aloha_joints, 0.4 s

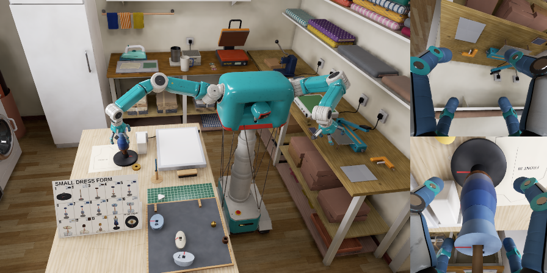R joints 54 113 -99 56 122 -80 87, 119 -813 198, -29 3 -96, -72 -66 20, 107, tips 0 -60 123, 60 0 123, 0 60 123, -60 0 123. L joints 121 40 -110 74 -66 114 -71, 474 260 376, -23 59 -77, -48 -76 -44, 84, tips 0 48 123, 49 0 123, 0 -49 123, -49 0 123. Torso joints 458. Base. Camera 1573 -617 1257, -79 16 -60, 17 98 4
[2.109, 0.700, -1.920, 1.297, -1.152, 1.998, -1.237, 0.67, 0.000, 0.048, 0.123, 0.049, 0.000, 0.123, 0.000, -0.049, 0.123, -0.049, 0.000, 0.123, 0.935, 1.964, -1.731, 0.985, 2.130, -1.394, 1.521, 0.85, 0.000, -0.060, 0.123, 0.060, 0.000, 0.123, 0.000, 0.060, 0.123, -0.060, 0.000, 0.123, 0.458, 0.000, 0.000, 0.000]

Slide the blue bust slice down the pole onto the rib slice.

[2.109, 0.700, -1.920, 1.297, -1.153, 1.998, -1.238, 0.67, 0.000, 0.048, 0.123, 0.050, 0.000, 0.123, 0.000, -0.050, 0.123, -0.049, 0.000, 0.123, 0.981, 1.958, -1.655, 0.954, 2.055, -1.491, 1.548, 0.86, 0.000, -0.060, 0.123, 0.061, 0.000, 0.123, 0.000, 0.061, 0.123, -0.060, 0.000, 0.123, 0.458, 0.000, 0.000, 0.000]
